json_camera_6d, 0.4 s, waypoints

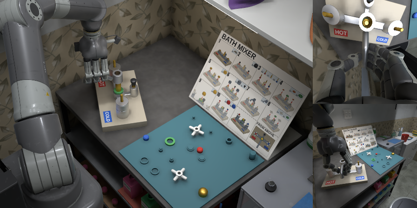R -230 -108 1776, -4 75 66, 32 63 -71, 10, tips 0 -18 175, 30 17 178, 0 15 178, -30 16 178. Base. Camera 1343, 0 -71 -71
{"arm": {"position": [-0.230, -0.108, 1.776], "rotation": [0.948, -0.178, 0.264, 0.316, 0.632, -0.708], "gripper": 0.010, "thumb": [0.000, -0.018, 0.175], "index": [0.030, 0.017, 0.178], "middle": [0.000, 0.015, 0.178], "ring": [-0.030, 0.016, 0.178]}, "base": [0.000, 0.000, 0.000]}

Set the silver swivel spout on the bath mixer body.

{"arm": {"position": [-0.230, -0.103, 1.781], "rotation": [0.948, -0.180, 0.261, 0.315, 0.632, -0.708], "gripper": 0.000, "thumb": [0.000, 0.010, 0.161], "index": [0.030, 0.000, 0.171], "middle": [0.000, -0.002, 0.171], "ring": [-0.030, -0.001, 0.171]}, "base": [0.000, 0.000, 0.000]}
